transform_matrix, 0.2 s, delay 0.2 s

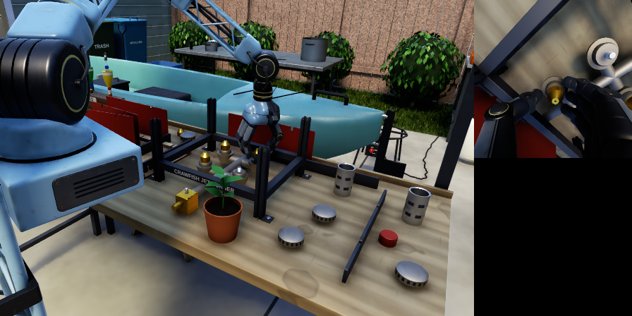R 691 50 94, 1 1 -100, -88 47 0, 42, tips 0 -31 175, 30 27 177, 0 35 178, -30 27 177. Base. Camera -97 -614 544, 65 63 -42, 71 -71 3
matrix: -0.474 -0.880 0.009 0.691 -0.880 0.474 0.011 0.050 -0.014 -0.003 -1.000 0.094; gripper: 0.042; thumb: 0.000 -0.031 0.175; index: 0.030 0.027 0.177; middle: 0.000 0.035 0.178; ring: -0.030 0.027 0.177
base: 0.000 0.000 0.000

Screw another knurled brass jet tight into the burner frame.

matrix: -0.311 -0.950 0.007 0.691 -0.950 0.312 0.012 0.052 -0.014 -0.003 -1.000 0.094; gripper: 0.039; thumb: 0.000 -0.033 0.175; index: 0.030 0.030 0.178; middle: 0.000 0.030 0.178; ring: -0.030 0.030 0.178
